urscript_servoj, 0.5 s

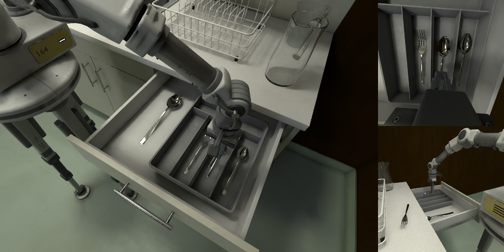R joints -2 77 22 57 -28 51 -63, 640 130 80, 0 0 -100, 100 -3 0, 6. Torso joints 413. Camera 691 -163 618, -27 51 -82, 87 50 3
servoj([-0.0281, 1.3394, 0.3864, 0.9881, -0.4904, 0.8944, -1.0953])
rq_move(235)
set_torso([0.413])

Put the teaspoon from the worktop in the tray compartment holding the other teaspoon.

servoj([-0.0457, 1.4678, 0.3766, 0.8696, -0.5015, 0.8801, -1.1381])
rq_move(200)
